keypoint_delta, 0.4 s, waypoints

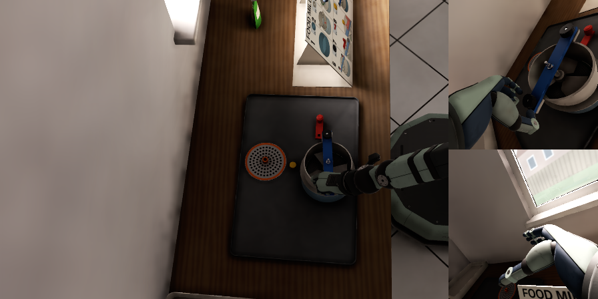R 62 1308 1058, -24 20 -95, -97 -8 23, 81, tips 13 -10 103, 18 89 104, 3 90 105, -11 90 102. L 93 1535 577, 1 100 0, 94 -1 -35, 25, tips 13 -14 91, 13 -65 92, 6 -37 62, -8 -34 55. Base. Camera 2463, -12 90 42, 99 13 0

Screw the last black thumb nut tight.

R500500500499500501499500501 L502499500499501536494500462t500500500i500501500m500500500r500500500 B500500500
